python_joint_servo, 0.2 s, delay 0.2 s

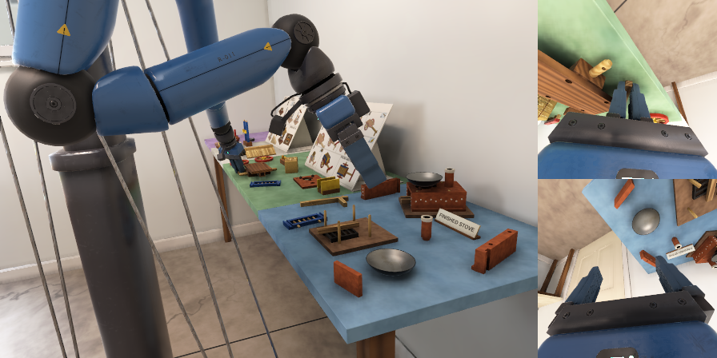R joints -21 -28 134 -14 -82 29, 349 -170 226, 46 -8 -89, 17 99 0, 94. L joints 89 29 32 20 -43 -48, 142 757 19, 24 33 -91, -81 59 0, 11. Torso joints 845. Base. Camera 154 -698 376, 7 96 -27, 99 -10 -9
right.servo_j([-0.363, -0.484, 2.338, -0.243, -1.438, 0.513])
right.gripper.move(0.094)
left.servo_j([1.553, 0.503, 0.563, 0.351, -0.745, -0.832])
left.gripper.move(0.011)
torso.move(0.845)
base.move(0.000, 0.000, 0.000)

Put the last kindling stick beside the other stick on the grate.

right.servo_j([-0.362, -0.484, 2.338, -0.242, -1.437, 0.512])
left.servo_j([1.553, 0.469, 0.653, 0.332, -0.798, -0.805])
left.gripper.move(0.009)
